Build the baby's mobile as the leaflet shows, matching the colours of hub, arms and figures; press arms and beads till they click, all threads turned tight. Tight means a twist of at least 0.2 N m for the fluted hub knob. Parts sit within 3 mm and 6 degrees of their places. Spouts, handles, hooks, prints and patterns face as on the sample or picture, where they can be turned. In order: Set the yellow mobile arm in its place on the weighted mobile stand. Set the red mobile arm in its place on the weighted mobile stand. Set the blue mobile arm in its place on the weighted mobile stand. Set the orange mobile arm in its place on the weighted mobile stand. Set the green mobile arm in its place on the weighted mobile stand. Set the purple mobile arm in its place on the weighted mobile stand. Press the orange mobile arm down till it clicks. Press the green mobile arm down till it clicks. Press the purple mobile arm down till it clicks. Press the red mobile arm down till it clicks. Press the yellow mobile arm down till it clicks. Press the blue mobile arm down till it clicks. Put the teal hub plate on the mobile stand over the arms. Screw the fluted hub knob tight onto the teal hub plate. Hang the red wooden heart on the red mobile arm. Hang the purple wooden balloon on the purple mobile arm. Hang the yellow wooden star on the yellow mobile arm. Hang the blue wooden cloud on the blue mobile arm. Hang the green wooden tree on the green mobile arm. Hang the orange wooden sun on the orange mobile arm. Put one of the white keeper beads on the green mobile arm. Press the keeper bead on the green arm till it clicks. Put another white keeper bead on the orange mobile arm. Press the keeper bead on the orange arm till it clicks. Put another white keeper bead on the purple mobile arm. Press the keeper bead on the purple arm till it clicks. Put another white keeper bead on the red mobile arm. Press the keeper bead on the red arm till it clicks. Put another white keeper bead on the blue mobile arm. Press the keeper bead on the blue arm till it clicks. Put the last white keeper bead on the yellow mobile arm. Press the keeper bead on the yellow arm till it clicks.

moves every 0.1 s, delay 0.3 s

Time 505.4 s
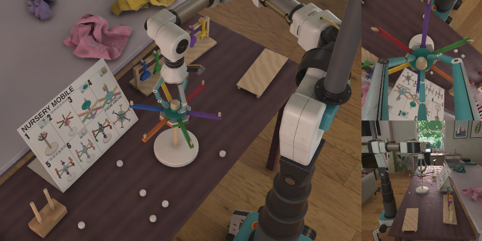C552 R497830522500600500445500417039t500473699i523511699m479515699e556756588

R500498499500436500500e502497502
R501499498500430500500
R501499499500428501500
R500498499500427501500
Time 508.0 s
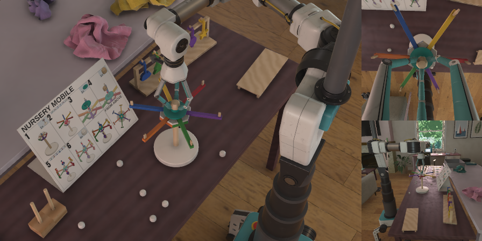C552 R497830522500600500592500540024t500482698i516510699m484509698e556756588

R501504500500535500500t500531487i459478479
R501504501500533500500i457480479m532476482
R501504502500525500500i455484480m528474484
Rt500530488i453487479m524472485
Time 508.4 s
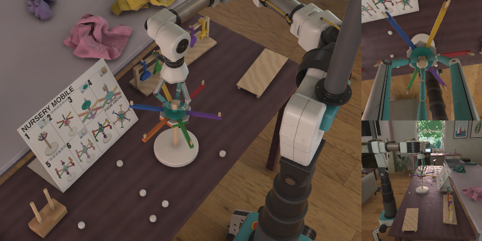C552 R497830521500600500599500516023t500482698i520506699m489512697e556756588

Rt500531488i449489478m522470485
Rt501531488i448490478m520468485
Rt501531488i447491478m519467485
Rt501531488i447492478
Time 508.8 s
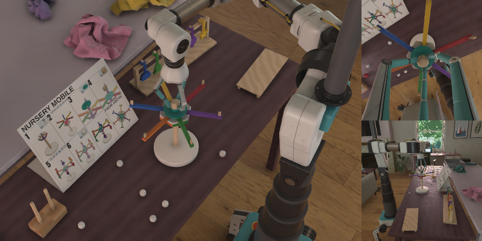C552 R497830521499600500600501491024t500483698i524503699m494514696e556756588

R503504501500502499500
R503504501500505499500t501531488i447494478m519468485
R503504500500508499500t501531488i446494478m518467485
R503504500500510499500t502531488i446495477m518466485
R504504501500511499500t502531488i445496477
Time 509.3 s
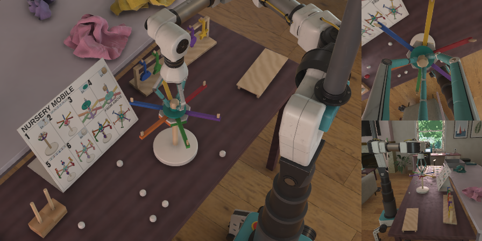C552 R496830522499600500600501490023t500482698i523504699m493512697e556756588

R504503501500509499500t502530488i444497477
R504502501t501523492i455493483m519481490
Rt501508498i485498497m505492498
Rt500499500i500500501m500501500
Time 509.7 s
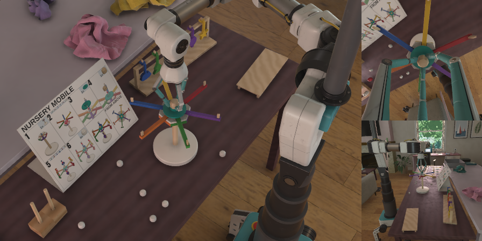C552 R496830521499600500599501484023t500483698i523503699m491510697e556756588

Rt500499500i501501500m499501500
Rt500499500i500502500m498501500
Rt500499499i500502499m497501500
Rt500496500i502505500m492504501
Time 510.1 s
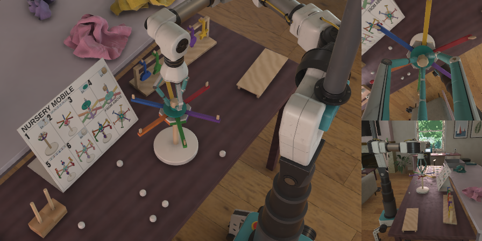C552 R497830522499600500598501479025t500482698i525503699m491509697e556756588

Rt500490500i505510500m487505501
Rt500489501i503510501m487504502
R500499498t500493501i500506500
Rt500499501i497502500m496501501
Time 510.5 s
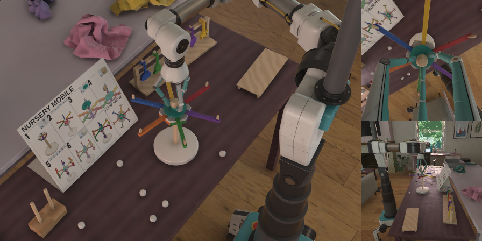C552 R497831522500600500597500478031t500478698i527504699m488511697e556757588

Rt500502500m498501500
Ri498501500
Rm499500500
hold
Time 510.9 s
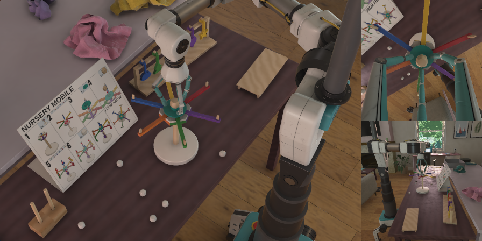C552 R497831522500600500597500477051t500467699i529515699m474515699e556757588

hold
R500492499
R500486499
R500480499
R501477498
R500473499
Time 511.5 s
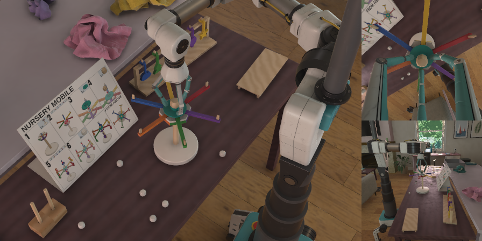C552 R497830522500600500597500477050t500469699i527516699m473516699e556757588

R500472504500501500500t500501500i499499500m501499500e505485503
R499478520500503500500t500505499i493496498m507496498e513487508
R497487539501506500500t500501500i499499500m501499500
R497495554501508500500t500506499i492495498m508495498
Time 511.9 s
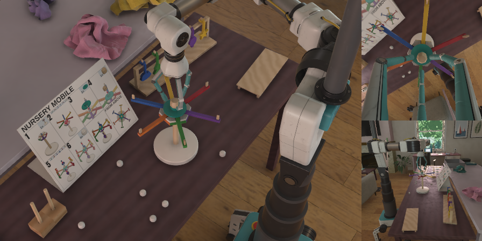C552 R497824522500600500597500477050t500469699i527516699m473516699e556753588

R496500562501510501500t500498501i503502501m497502501
R496505564501510501500i503502501
R496508564501510501500
R495512564501510500500
